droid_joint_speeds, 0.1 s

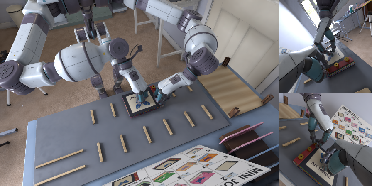R joints 112 27 -78 112 45 -90 74, 729 60 848, 0 0 -100, 100 10 0, 0, tips 21 49 152, 33 69 154, 8 68 153. L joints 103 45 -62 85 111 -73 -58, 795 153 850, 1 -17 -99, 0 99 -17, 0, tips 21 -47 152, 34 -75 155, 7 -57 150. Torso joints 292. Base. Camera 1129 -100 1449, -56 23 -80, 41 91 -3

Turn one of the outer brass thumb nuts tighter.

[0.00, 0.00, 0.00, 0.00, 0.00, 0.00, 0.00, 1.00, 0.000, 0.000, 0.000, 0.000, 0.000, 0.000, 0.000, 0.000, 0.000, 0.00, 0.00, 0.00, 0.00, 0.00, 0.00, 0.00, 1.00, 0.000, 0.000, 0.000, 0.000, 0.000, 0.000, 0.000, 0.000, 0.000, 0.000, 0.000, 0.000, 0.00]
